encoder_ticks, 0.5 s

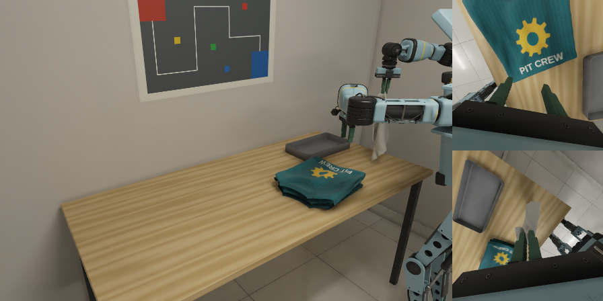R joints 123 20 -97 84 -68 94 111, 471 -76 398, 0 0 -100, -73 -68 0, 6. L joints 100 58 -92 113 90 -89 -64, 414 284 239, -1 0 -100, 88 -48 0, 60. Torso joints 510. Base. Camera -445 1560 779, 76 -52 -39, -57 -82 -2
3442,2274,945,3003,1269,3113,3305,6,3187,2707,1002,3330,3075,1038,1319,60,510,0,0,2048

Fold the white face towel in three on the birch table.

3503,2275,978,2958,1312,3193,3289,7,3187,2707,1002,3330,3074,1038,1319,60,510,0,0,2048
